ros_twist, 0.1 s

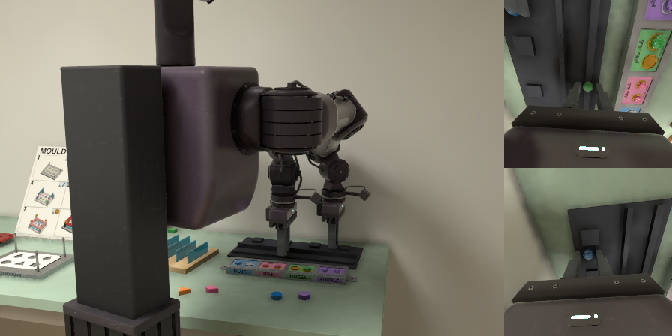R 630 -78 23, 0 0 -100, -98 -21 0, 29. L 491 7 30, 0 0 -100, -98 -21 0, 29. Base. Camera -706 -617 497, 84 51 -18, 51 -86 -1

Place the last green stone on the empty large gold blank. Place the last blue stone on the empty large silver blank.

right_twist: {linear: {x: 0.002, y: -0.001, z: -0.003}, angular: {x: 0.00, y: 0.00, z: 0.00}}
right_gripper: {position: 0.029}
left_twist: {linear: {x: 0.000, y: 0.001, z: -0.004}, angular: {x: 0.00, y: 0.00, z: 0.00}}
left_gripper: {position: 0.029}
cmd_vel: {linear: {x: 0.000, y: 0.000}, angular: {z: 0.00}}
